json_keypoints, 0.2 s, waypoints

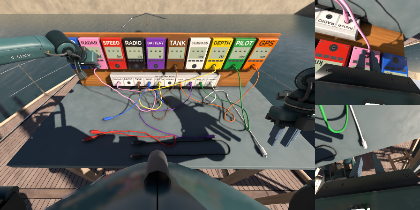R 285 -404 82, -37 2 -93, -9 -100 1, 31. L 656 315 160, 69 -1 -72, 1 100 0, 13. Base. Head 0 46. Camera 107 0 440, 70 0 -72, 0 -100 0
{"right": {"points": [329.0, -406.9, 193.7, 286.8, -378.8, 82.0, 282.2, -429.4, 82.6]}, "left": {"points": [573.1, 315.8, 246.8, 656.1, 331.5, 160.0, 655.8, 298.6, 160.1]}, "base": [0.0, 0.0, 0.000], "head": [0.000, 0.801]}

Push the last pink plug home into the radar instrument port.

{"right": {"points": [345.8, -405.4, 172.0, 292.4, -377.2, 65.3, 288.7, -427.9, 65.8]}, "left": {"points": [580.9, 316.5, 246.6, 665.9, 326.0, 161.9, 665.8, 306.0, 161.8]}, "base": [0.2, 0.0, 0.000]}
